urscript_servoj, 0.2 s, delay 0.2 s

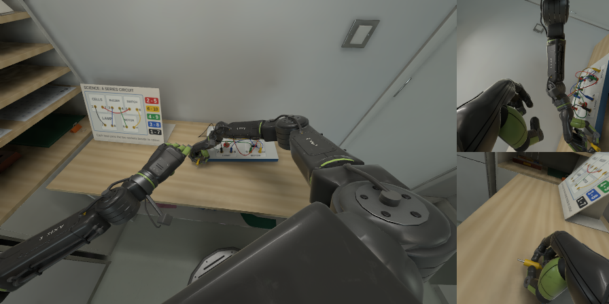R joints 67 33 -95 60 -51 39 140, 550 -120 22, -25 29 -92, 70 71 4, 0, tips 18 35 106, 19 57 107, 6 44 64, -10 41 57, -22 41 52. L joints 57 39 -81 124 -6 -28 41, 441 -60 240, 64 -45 -62, -7 77 -63, 9, tips 18 -30 106, 18 -64 108, 6 -43 74, -10 -40 66, -22 -39 60. Torso joints 436. Base. Head -29 50. Camera 92 -38 641, 56 -31 -77, -48 -88 0
servoj([1.1642, 0.5729, -1.6664, 1.0425, -0.8895, 0.6792, 2.4456]) # right
rq_move(254) # right
set_thumb([0.018, 0.035, 0.106]) # right
set_index([0.019, 0.057, 0.107]) # right
set_middle([0.006, 0.044, 0.064]) # right
set_ring([-0.010, 0.041, 0.057]) # right
set_little([-0.022, 0.041, 0.052]) # right
servoj([0.9910, 0.6753, -1.4144, 2.1607, -0.1120, -0.4918, 0.7155]) # left
rq_move(230) # left
set_thumb([0.018, -0.030, 0.106]) # left
set_index([0.018, -0.064, 0.108]) # left
set_middle([0.006, -0.043, 0.074]) # left
set_ring([-0.010, -0.040, 0.066]) # left
set_little([-0.022, -0.039, 0.060]) # left
set_torso([0.436])
set_base([0.000, 0.000, 0.0000])
set_head([-0.5051, 0.8736])

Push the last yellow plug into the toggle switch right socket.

servoj([1.1903, 0.8012, -1.5040, 1.2383, -0.7679, 0.7642, 2.3076]) # right
set_thumb([0.018, 0.039, 0.104]) # right
set_index([0.020, 0.053, 0.106]) # right
set_middle([0.006, 0.044, 0.063]) # right
set_ring([-0.010, 0.042, 0.056]) # right
set_little([-0.021, 0.041, 0.051]) # right
rq_move(231) # left
set_thumb([0.018, -0.029, 0.106]) # left
set_little([-0.021, -0.039, 0.060]) # left
set_base([0.000, 0.000, -0.0001])
set_head([-0.5032, 0.8736])
